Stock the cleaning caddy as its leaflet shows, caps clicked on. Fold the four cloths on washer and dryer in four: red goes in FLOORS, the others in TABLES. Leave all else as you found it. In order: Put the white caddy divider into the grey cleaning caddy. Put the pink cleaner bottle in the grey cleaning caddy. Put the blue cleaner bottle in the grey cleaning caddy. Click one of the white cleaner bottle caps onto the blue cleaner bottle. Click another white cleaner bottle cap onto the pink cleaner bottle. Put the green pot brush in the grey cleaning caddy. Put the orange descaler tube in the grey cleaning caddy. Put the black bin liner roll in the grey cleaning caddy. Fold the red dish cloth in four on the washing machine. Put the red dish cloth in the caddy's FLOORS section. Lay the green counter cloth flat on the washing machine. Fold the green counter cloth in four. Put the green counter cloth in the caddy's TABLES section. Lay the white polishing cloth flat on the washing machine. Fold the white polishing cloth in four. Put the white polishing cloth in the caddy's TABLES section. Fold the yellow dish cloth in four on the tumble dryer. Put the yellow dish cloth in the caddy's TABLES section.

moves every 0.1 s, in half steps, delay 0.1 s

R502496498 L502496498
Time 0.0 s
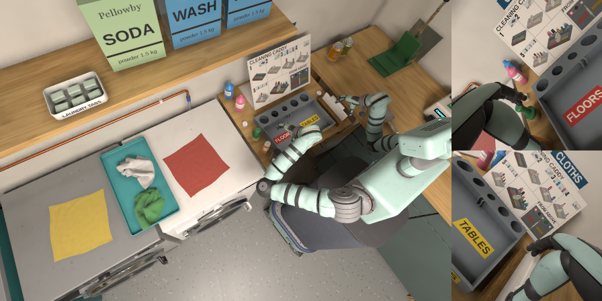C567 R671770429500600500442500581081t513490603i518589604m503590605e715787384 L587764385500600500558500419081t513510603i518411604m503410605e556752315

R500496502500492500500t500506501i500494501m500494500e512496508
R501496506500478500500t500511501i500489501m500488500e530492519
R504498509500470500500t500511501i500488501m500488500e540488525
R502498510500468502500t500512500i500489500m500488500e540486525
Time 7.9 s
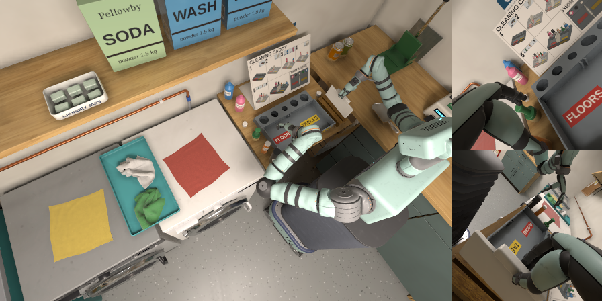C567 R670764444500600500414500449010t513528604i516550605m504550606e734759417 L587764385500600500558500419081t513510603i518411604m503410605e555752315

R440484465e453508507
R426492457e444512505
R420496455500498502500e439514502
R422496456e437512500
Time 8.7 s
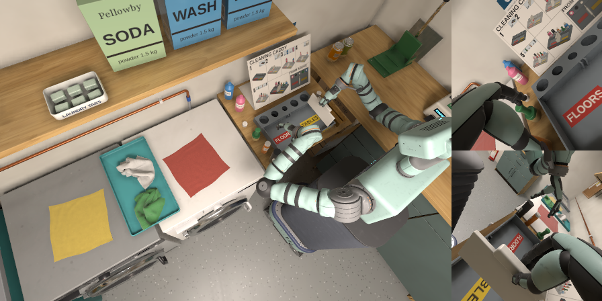C567 R639762428501600500414501448010t513527604i518550605m504550606e712761419 L587764385500600500558500419081t513510603i518411604m503410605e556752315

R422496456e430504485
R427498459i497481491m499486493e433502482
R447502470e449504481
R467506478e468508482
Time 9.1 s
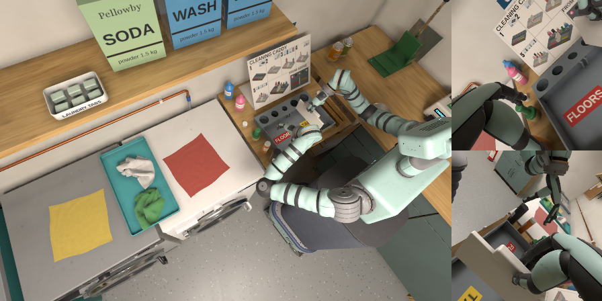C567 R622762419500600500415500447010t513528604i517550605m503550606e697762416 L586764385500600500558500419081t513510603i518411604m503410605e556752315

R478510484t504532484i501478489m502488494e476510482
R481510487t503532484m503490495
R488504492
hold
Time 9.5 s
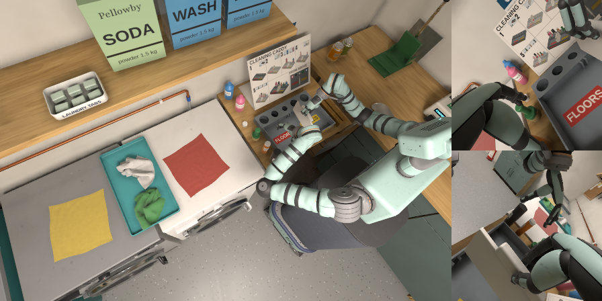C567 R617765416500600500415500448010t515527605i517550605m503549605e691763412 L587764385500600500558500419081t513510603i518411604m503410605e556752315

R502498498
hold
hold
Rt501532484i499479490m500488495
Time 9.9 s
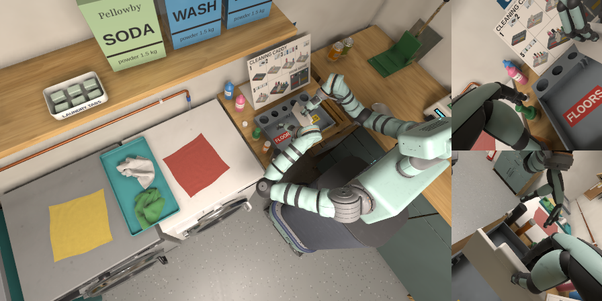C567 R617765416500600500415500448010t515527605i517550605m504549605e690764412 L586764385500600500558500419081t513510603i518411604m503410605e556752315

R504496499
hold
hold
hold
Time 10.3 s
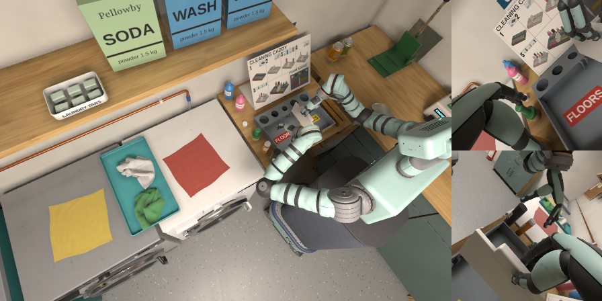C567 R617765416500600500415500448010t514527605i518550605m503549606e691764412 L586764385500600500558500419081t513510603i518411604m503410605e556752315

R504502499500498500500
R504506499500494502500
R504508499502494502500
R504508499502494502500
R504508497501494504500
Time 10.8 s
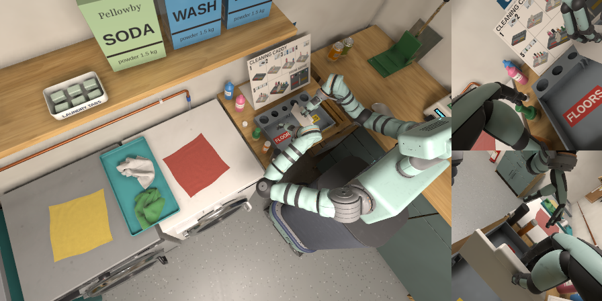C567 R617767416499600500416500445010t514527605i518550605m503549606e691765411 L586764385500600500558500419081t513510603i518411604m503410605e556752315

R502506498501494504500
R502502500
hold
hold
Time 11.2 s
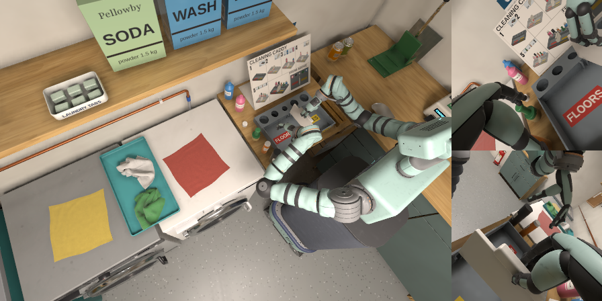C567 R618769416497600501419498442010t514527605i518550605m503549606e691766410 L586764385500600500558500419081t513510603i518411604m503410605e556752315

hold
R502498498t501532484m501487493
R502500498500502500500
R502504498
R502506498
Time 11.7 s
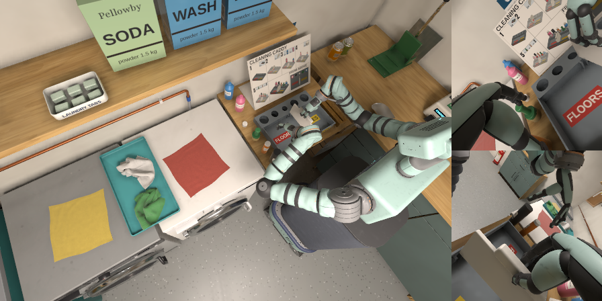C567 R618769416497600501418498443010t513527605i518550605m501549606e692766410 L586764385500600500558500419081t513510603i518411604m503410605e556752315

R502508498
R502510498
R502510498
R502508498e495510487
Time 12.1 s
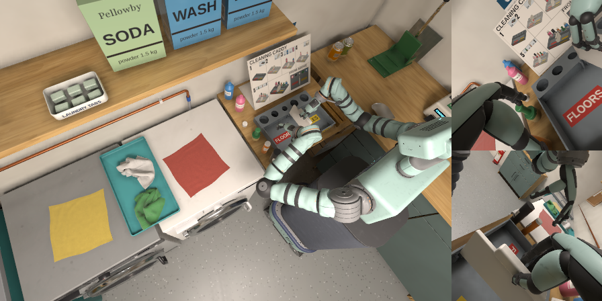C567 R618772416497600501418498443010t513527605i518550605m501549606e692768408 L586764385500600500558500419081t513510603i518411604m503410605e556752315

R502508500
R502510498
R502510498
R502508500
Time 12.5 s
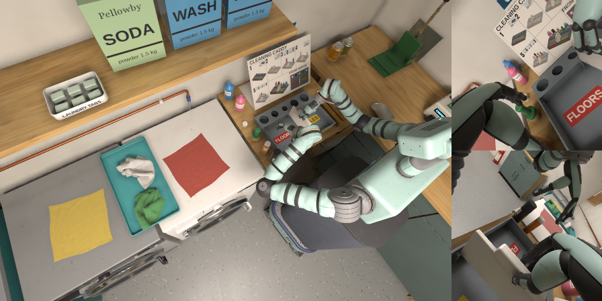C567 R618775416497600501418498443010t513527605i518550605m501549606e692770406 L586764385500600500558500419081t513510603i518411604m503410605e556752315

R502504500
Rt500532484i498479489
hold
hold
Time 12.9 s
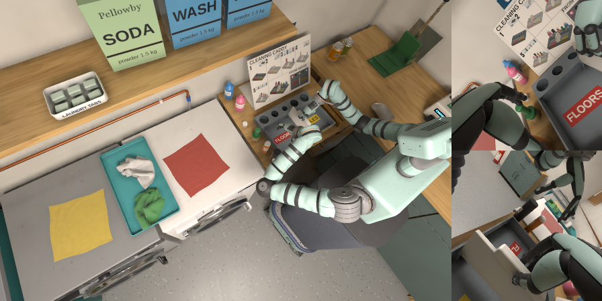C567 R618776416497600501418498443010t513527605i519549605m501549606e692770405 L586764385500600500558500419081t513510603i518411604m503410605e556752315

R502500498
R502506498
R502510500
R502510500
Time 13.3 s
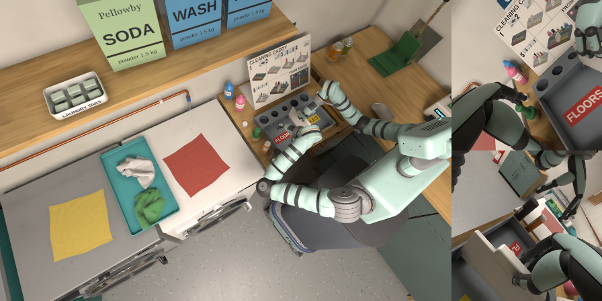C567 R618777416497600501418498443010t513527605i519549605m501549605e692771405 L586764385500600500558500419081t513510603i518411604m503410605e556752315

R502510498
R502508498e504504499
R502508498e509500504
R502508500e509500504
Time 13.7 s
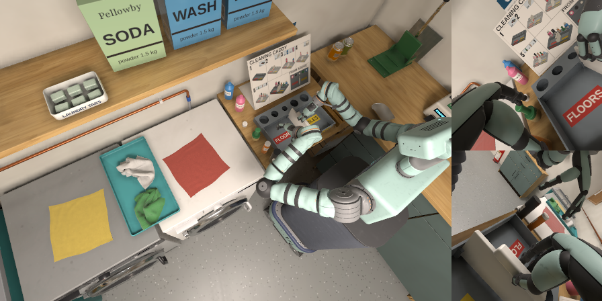C567 R617780416497600501418498443010t513527605i519549605m501549605e692772404 L586764385500600500558500419081t513510603i518411604m503410605e556752315

R502506500e504500501
R502506498e502502498
R502504498
R502504500
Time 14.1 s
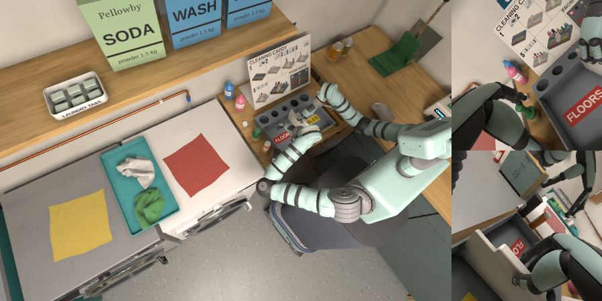C567 R617782416497600501418498443010t513527605i519549605m501549605e694772404 L586764385500600500558500419081t513510603i518411604m503410605e556752315

hold
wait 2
R502500500t500518494i498489496m502493497
R502498500t499500500i500499500m500499500
R502498498t500499500i500501500m500501500
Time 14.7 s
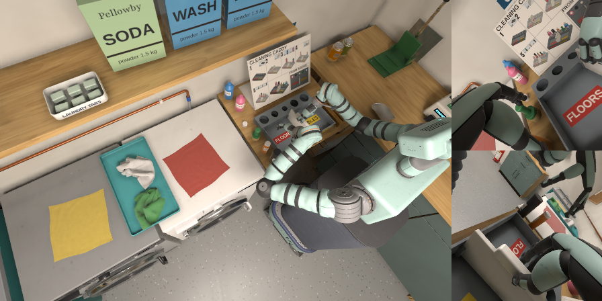C567 R617782416497600501418498443010t513526605i519549605m501548605e694772404 L587764385500600500558500419081t513510603i518411604m503410605e556752315

R502498498t500499500i501502500m499502500
Rt500499500i500502500m499502500
Rt500498500i500503500m499503500
Rt500493499i500509499m501509499
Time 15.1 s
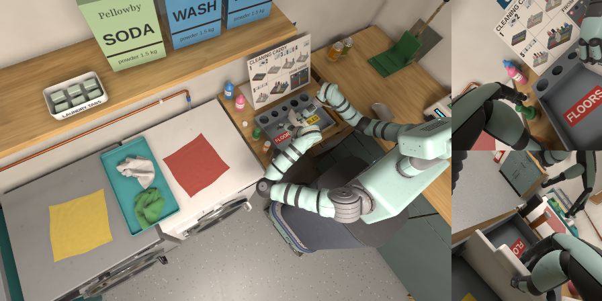C567 R617782416497600501418498443015t513524605i519551605m500551606e694772404 L586764385500600500558500419081t513510603i518411604m503410605e556752315

Rt500489499i499514500m501514499
Rt500490500m501513500
Rm502509500
Rt500497500i499503500
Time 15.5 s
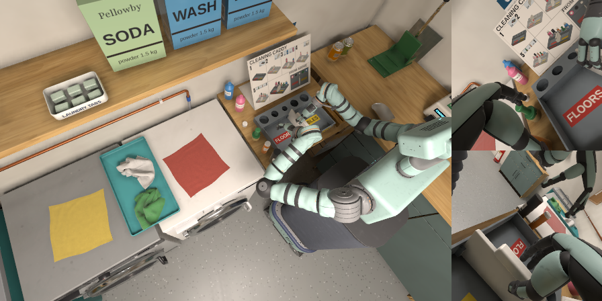C567 R617782416497600501418498443036t513515604i519563605m501563605e694772404 L586764385500600500558500419081t513510603i518411604m503410605e556752315

hold
R502496500m501500500
R502482500
R502462500
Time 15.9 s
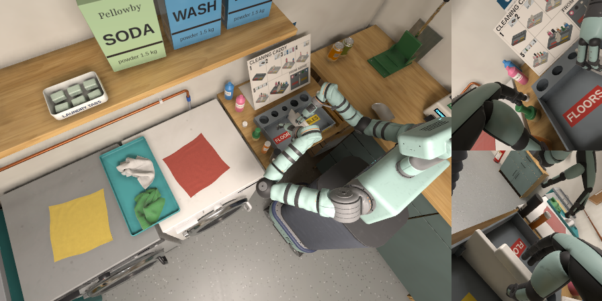C567 R617782416497600501418498443042t512512604i518566605m503567605e694772404 L586764385500600500558500419081t513510603i518411604m503410605e556752315

R502452498
R502452498
R513454506
R531460514e517484523
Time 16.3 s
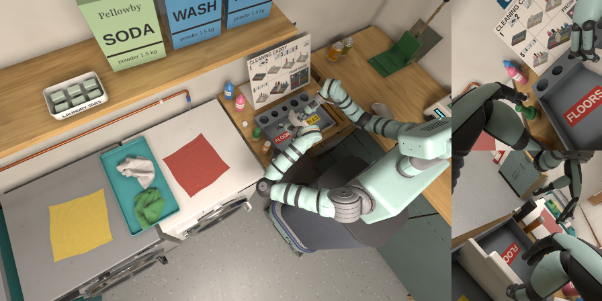C567 R617773416497600501418498443042t513512604i518566605m503567605e694767409 L586764385500600500558500419081t513510603i518411604m503410605e556752315

R540464519
R543464520
R547472521500510500500
R553486522500526500500
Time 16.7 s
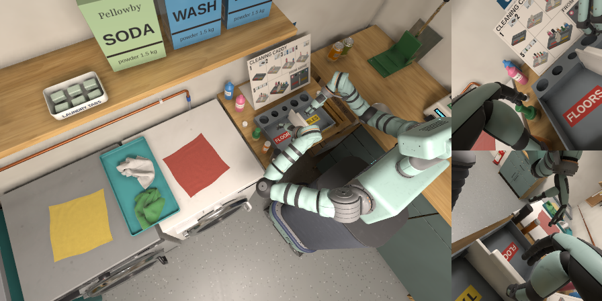C567 R625765420497600501418498443042t513512604i518566605m503567605e699763415 L587764385500600500558500419081t513510603i518411604m503410605e555752315

R558496523500534500500e554514496
R558496523498534500500e553514492
R557496521498534498500e554508494
R557496521500534498500e554506494
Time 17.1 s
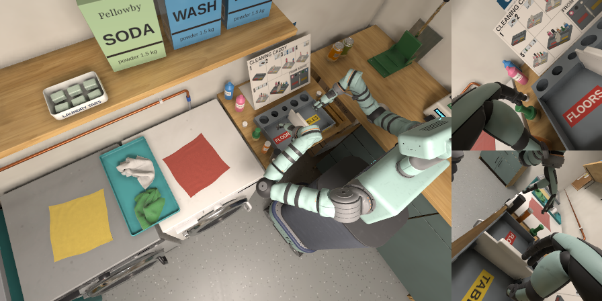C567 R637764426497600501407498463042t513512604i518566605m503567605e712765415 L587764385500600500558500419081t513510603i518411604m503410605e556752315

R558496523500536498500e553506492
R556496524498536498500e551504490
R556496524500534498500e551502488
R557496521500534498500e550500486
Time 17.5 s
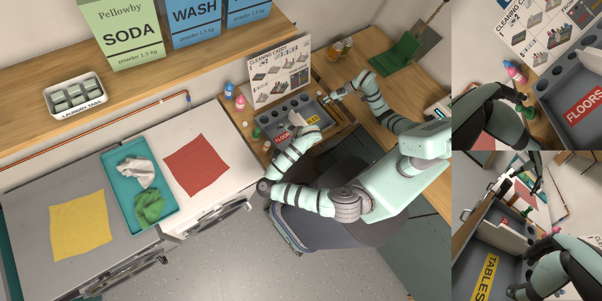C567 R650763431498600501401498489042t513512604i518566605m503567605e724766413 L587764385500600500558500419081t513510603i518411604m503410605e556752315

R557496521500534498500e548500486
R555496522500534500500e546500485
R555496522500534500500e544500483
R558496523500534498500e542498484
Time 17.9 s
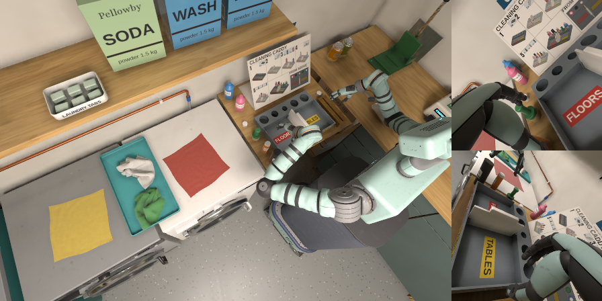C567 R662763437499600501401498516042t513512604i518566605m503567605e735767410 L587764385500600500558500419081t513510603i518411604m503410605e556752315

R557496521498534498500e540496484
R555496522498536498500e537496483
R555494522500536498500e535496483
R555494522500534498500e533494483
